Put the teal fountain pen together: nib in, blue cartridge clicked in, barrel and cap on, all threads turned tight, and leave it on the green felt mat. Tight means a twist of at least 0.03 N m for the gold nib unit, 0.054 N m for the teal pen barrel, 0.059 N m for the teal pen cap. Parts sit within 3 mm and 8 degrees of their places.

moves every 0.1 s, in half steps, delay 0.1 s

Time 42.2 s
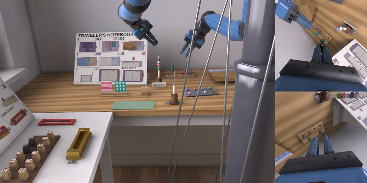C522 R565586580462580546409459497020e605535477 L523565580563575520439563453010e500506491

R555542497544470453500 L500498500437422478500
R553540498540474453500 L500500500435424478500
R545534498534476459500 L500500500435424478500
R530522497522484472500 L500500500438424480500
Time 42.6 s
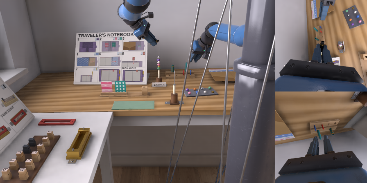C522 R575593580476576561404491473020e607534467 L523565580563575520484538409010e500505491

R516512498511494485500 L500500500442428481500
R506506499504498493500 L500500500457448485500
L500500500475470491500
L500498500489486496500
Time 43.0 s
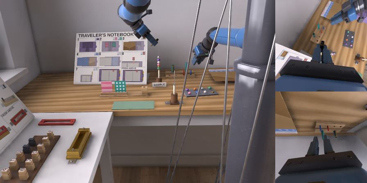C522 R577595580479574564405500469020e607534466 L523566580563575520525506403010e500506491

hold
hold
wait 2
R497514513 L500500500
R492528527
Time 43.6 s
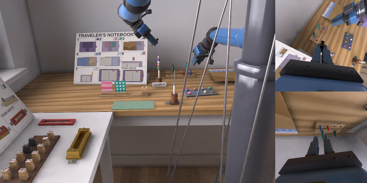C522 R577595580479574564405500470020e607534467 L523565580563575521527504404010e500506490

R490540535
R489546540
R488540536
R488532529
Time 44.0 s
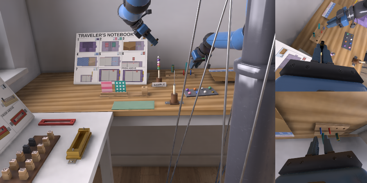C522 R574606589479574564405500470020e604535478 L523566580563575521527504404010e500506490

R493526522
R495520515
R496510509
R497504505
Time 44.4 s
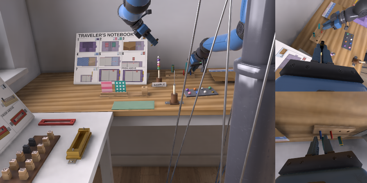C522 R573610593479574564405500470020e603535484 L523566580563575521527504404010e500506490

R500502502
hold
hold
R500498500500500500480
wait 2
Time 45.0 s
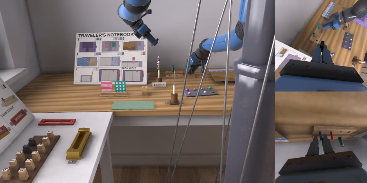C522 R573610593479574564405500470020e603535485 L523566580563575521527504404010e500506490

R500500500
hold
hold
hold
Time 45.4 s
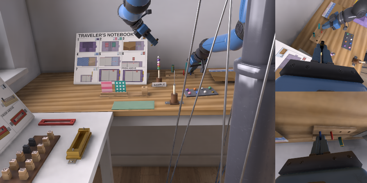C522 R573610593479574564405500470006e603535485 L523566580563575521527504404010e500506490

hold
R500490500
R500476500
R496456499500500502500
R489440496499500506500
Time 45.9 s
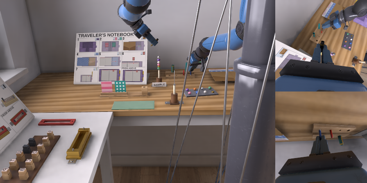C522 R573607593479574564405500470006e603535482 L523566580563575521527504404010e500506490

R473426492498502517500
R456414490497502530500
R444410489495502538500
R436410488494502545500
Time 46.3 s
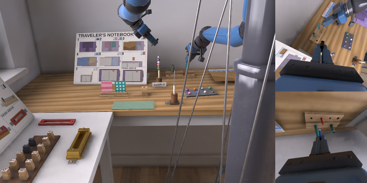C522 R565589592468571563406483471006e604535478 L523566580563575521527504404010e500506490

R433410485493500547500
R433408485490500545500
R435406485488500544500
R435408485488498544500
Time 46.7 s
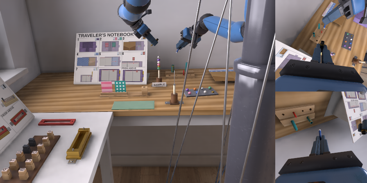C522 R551569589447560559417451475006e605535477 L523566580563575521527504404010e500506490

R435416487487496542500
R440430488486496536500
R450462487489498525500
R461492491497498513500
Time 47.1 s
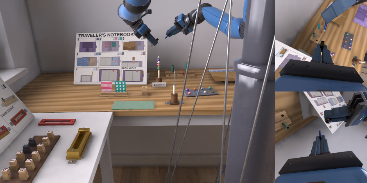C522 R537552585430548553435427480006e604535480 L523566580563575521527504404010e500506490

R476504493
R491504496
R498504499
hold
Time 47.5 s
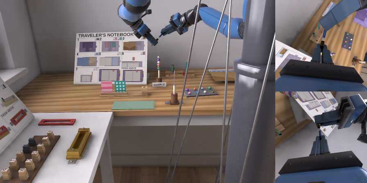C522 R533553584428546552438425480006e604535480 L523566580563575521527504404010e500506490

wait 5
R500500500
R500502498498500500500
R498504499
R493506497
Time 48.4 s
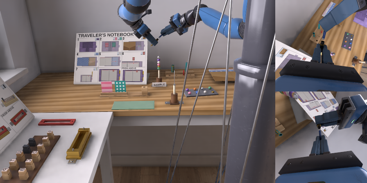C522 R532553584428546552438424480006e604535480 L523566580563575521527504404010e500506490

R491506498
R491506498
R493506497
R493506497
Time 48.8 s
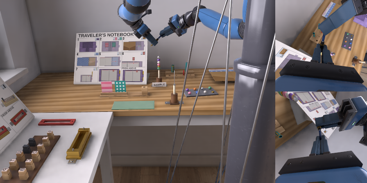C522 R530555584428546552438424480006e604535480 L523566580563575521527504404010e500506490

R493508497
R491508498
R491506498
R493506497
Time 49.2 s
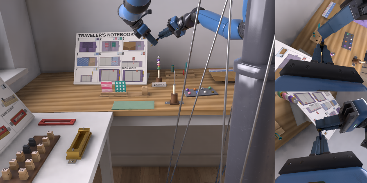C522 R529557584428546552438424480006e604535480 L523566580563575521527504404010e500506490

R495504497
hold
R498502499
hold
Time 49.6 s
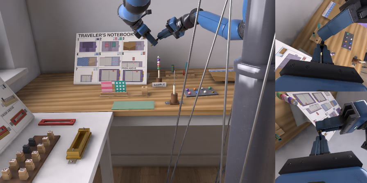C522 R528557583428546552438424480006e604535480 L523566580562575521527504404010e500506490

hold
R496504499
R493506497
R491508496
R491510496
R489512496
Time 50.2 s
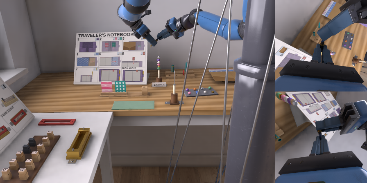C522 R527558583428546552438425480006e604535480 L522566580562576520527504404010e500506490

R486512495
R485514495
R485514495
hold
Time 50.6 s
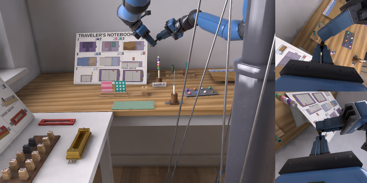C522 R526559583428546553437425480006e604535480 L521567579561576520527504404010e499506490

hold
R496506499
R502500500
R506496501
R506494501
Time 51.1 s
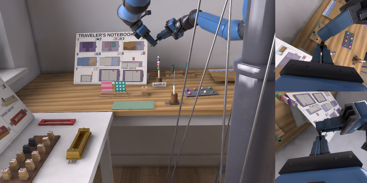C522 R527558583428546552438424480006e604535480 L522566580562576520527504404010e500506490

R506494501
R506494501
R504494501
hold
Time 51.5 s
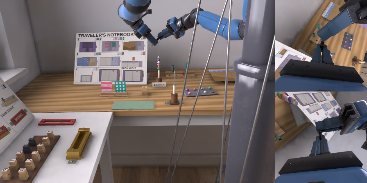C522 R528557583428546552438424480006e604535480 L523565580563575520526504404010e500506490

hold
hold
R502500500
R500502498500500500521
hold
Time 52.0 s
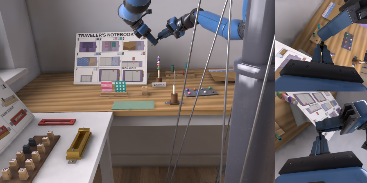C522 R528557583428546552438424480006e604535480 L523565580563575521527504404010e500506490

R500500498
hold
hold
hold
R502496501
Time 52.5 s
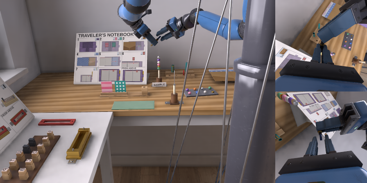C522 R528557583428546552438424480027e604535480 L523566580563575521527504404010e500506490

R514488505
R529482508501498496500
R540496511504490483500
R545514516507484468500
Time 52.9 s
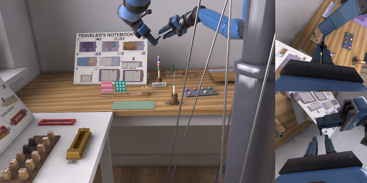C522 R535556585430552549432431475027e603535481 L523565580563575521527504404010e500506490

R546536520510476455500
R544554522510468446500
R544564522507464443500
R546564522507462443500
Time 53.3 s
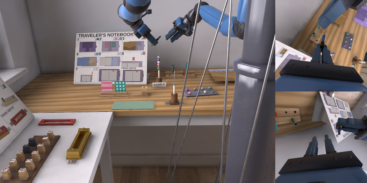C522 R545568590445574538420464452027e601534491 L523566580563575521527504404010e500506490

R548560520504458446500
R548558520500454447500
R548558520498452449500
R548558520495450452500
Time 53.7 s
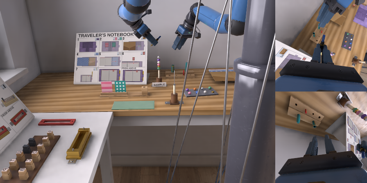C522 R555580594464590524431492428027e597532504 L523566580563575521527504404010e500506490

R548558520491450455500
R548556520488450458500
R545550516485452462500
R539542516486456468500
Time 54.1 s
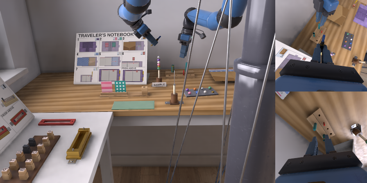C522 R566594599492600504467501406027e593526519 L523566580563575521527504404010e500506490

R525528511491470478500
R513512503495486489500
R506502501499494496500
R502500500
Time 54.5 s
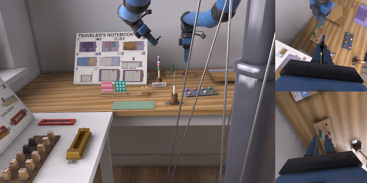C522 R569597600500600500477499403027e591522525 L523566580563575521527504404010e500506490

hold
hold
hold
hold
R500500500
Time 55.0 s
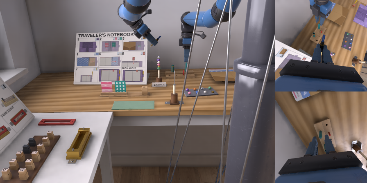C522 R569597600500600500477500403027e591522525 L523566580563575521527504404010e500506490

hold
hold
R500514500
R500532502
R500542502500500498500
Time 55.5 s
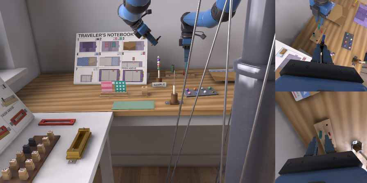C522 R569600600500600500477500403027e591522526 L523565580563575521527504404010e500506490

R500542502
R500534500
R500526500
R500514500
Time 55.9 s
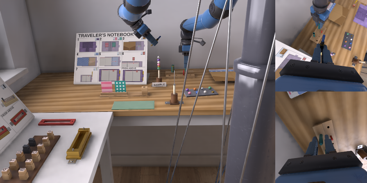C522 R569608600500600499477499403027e589519530 L523566580563575521527504404010e500506490

R502506500
hold
R500500500
R500500500500500500473
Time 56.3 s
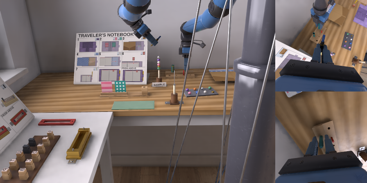C522 R569610600500600499477500403027e589518530 L523566580563575521527504404010e500506490

hold
R500498500
hold
hold
hold
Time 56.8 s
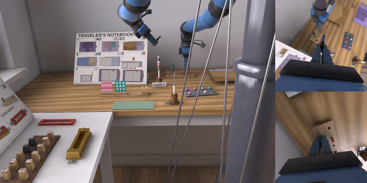C522 R569610600500600500477500403013e589518531 L523566580563575521527504404010e500506490

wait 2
R500490498
R500478498500498500500
R500464498500488500500
R498452499500476502500
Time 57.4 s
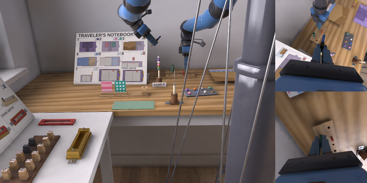C522 R569607600500600500479500402013e590520528 L523566580563575521527504404010e500506490

R490438494500458508500
R483426488500442516500
R471420482500434527500
R461420476500430537500
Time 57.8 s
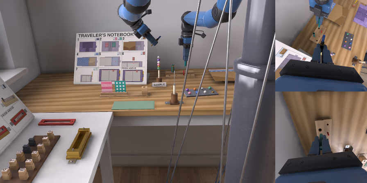C522 R566592599491600499515501401013e593524522 L523566580563575521527504404010e500506490

R457420473504430542500
R455418474508432543500
R454418472514434544500
R452416472519436547500
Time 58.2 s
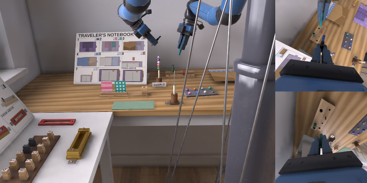C522 R556574593463593493561518422013e595526519 L523566580563575521527504404010e500506490

R455416474524440548500
R457416473528442549500
R455422474532444548500
R455434476535446545500
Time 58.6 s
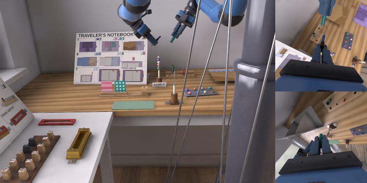C522 R546555587438577487575555463013e597527517 L523566580563575521527504404010e500506490

R460462481539452536500
R466490487539460524500
R478504493526474512500
R488506495514486505500
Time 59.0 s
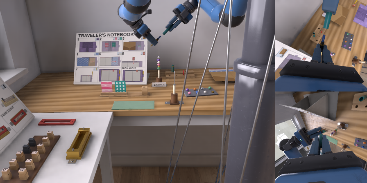C522 R538549583426566483566575506013e597527516 L523566580563575521527504404010e500506490

hold
R500500500
R500500500500500500500
hold
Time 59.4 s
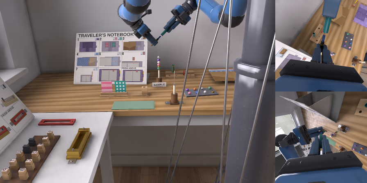C522 R537550583426565483564576511013e596527516 L523566580563575521527504404010e500506490

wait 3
R500500500502500500500
R498500500501500498500
R496502499
R494504499
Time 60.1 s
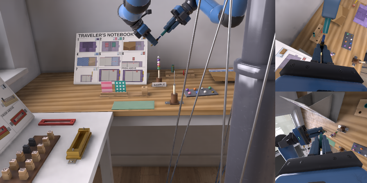C522 R537550583427566483565575512013e596527516 L523566580563575521527504404010e500506490

R491506498
R491506498
R493506497
R493506497
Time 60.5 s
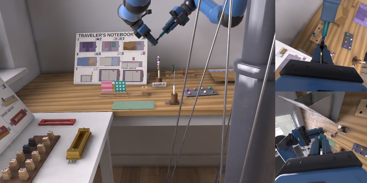C522 R535551583427566483565575512013e596527516 L523566580563575521527504404010e500506490

R493506497
R493506497
R493506497
R493506497
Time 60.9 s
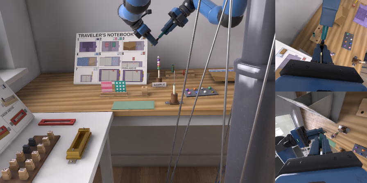C522 R534553582427566483565575512013e595527516 L523566580563575521527504404010e500506490

R493506497
R493506497
R493506497
R493506497
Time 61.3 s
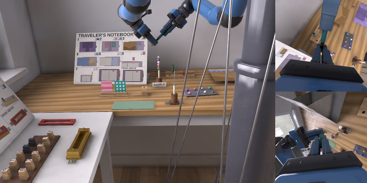C522 R532554582427566483565575512013e595527515 L523566580563575521527504404010e500506490

R493504497
hold
hold
hold
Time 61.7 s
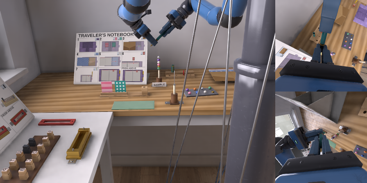C522 R531555582427566483565575512013e594527515 L523566580563575521527504404010e500506490

R500502500467530491500
R500502500434562483500
R500502500424572481500
R498502499422572482500
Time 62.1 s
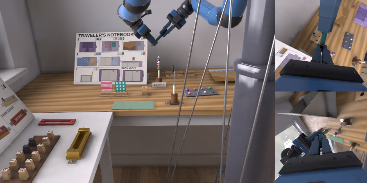C522 R531555582427566483564558450013e595528515 L523566580563575521527504404010e500506490

R498500499421572480500
R498500499421572480500
R498500499421572480500
R500502498419572480500
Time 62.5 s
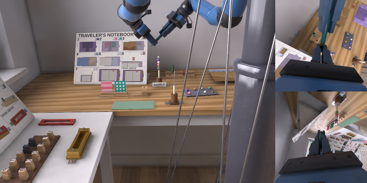C522 R531555582427567483533512406013e594527515 L523566580563575521527504404010e500506490

R500502498420574482500
R500500498422572482500
R498500499421572480500
R498500499421572480500
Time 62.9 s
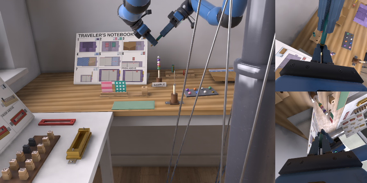C522 R531555582427567483478453414013e594527515 L523566580563575521527504404010e500506490

R498500499422572482500
R498500500422572482500
R498500500422572482500
R498500500421574480500
